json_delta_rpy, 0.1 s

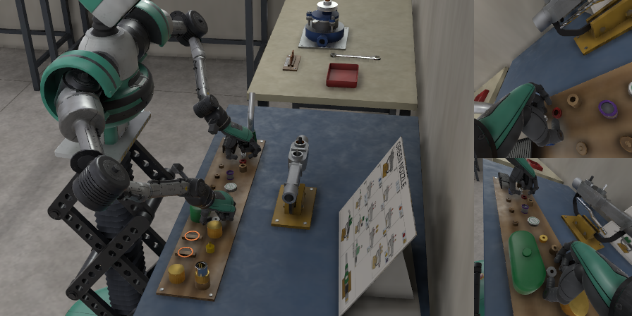R 317 -88 812, -16 17 -97, 70 71 1, 19, tips 16 23 106, 17 71 108, 7 43 74, -10 40 66, -22 39 59. L 328 230 817, 2 1 -100, -97 -26 -2, 19, tips 17 -23 107, 17 -71 108, 6 -44 74, -10 -41 66, -22 -39 60. Base. Camera 731 -1568 1969, -19 83 -53, 98 21 -3

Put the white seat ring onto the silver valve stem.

{"right": {"position": {"x": 0.1, "y": -0.1, "z": -2.3}}}
